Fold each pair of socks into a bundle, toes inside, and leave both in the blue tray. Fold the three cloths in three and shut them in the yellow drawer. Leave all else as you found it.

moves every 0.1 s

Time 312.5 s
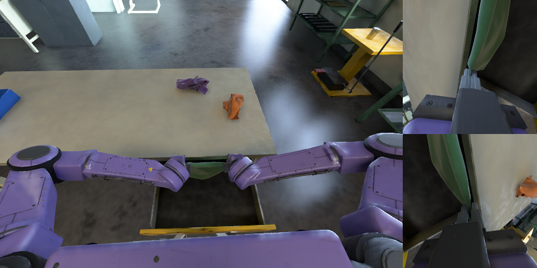C554 R531652321499584553498446584011e611578291 L478652320499584554503554416004e397589290 E497554

R500505500
hold
R500501500501500500500
hold
hold
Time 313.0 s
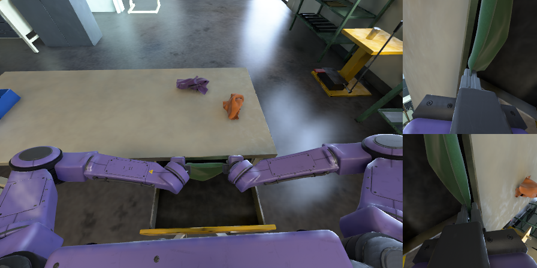C554 R531653321498583556498444583011e611579291 L478653320499583555503555417003e397590290 E497554

hold
hold
hold
hold
hold
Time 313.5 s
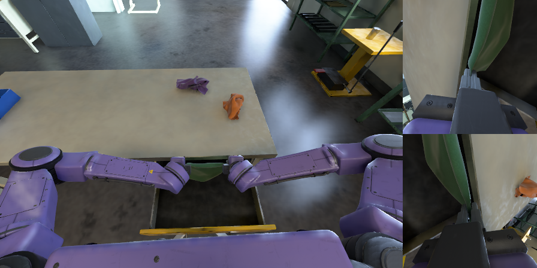C554 R531653321498583556498444583011e611579291 L478653320499583555503555417003e397590290 E497554

hold
hold
hold
hold
hold
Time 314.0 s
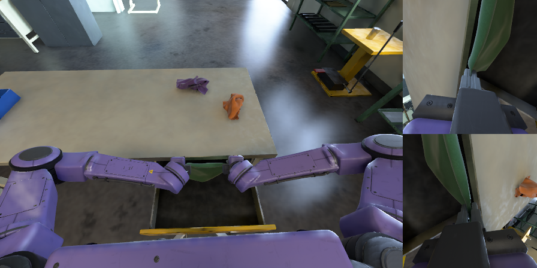C554 R531653321498583556498444583011e611579291 L478653320499583555503555417003e397590290 E497554

hold
R500504502501500500500 L500504502502500500500
R501508505502500500500 L500508505503500501500
R501515508503500500500 L500515509504500501500
R501520511504500500500 L500520512505501501500
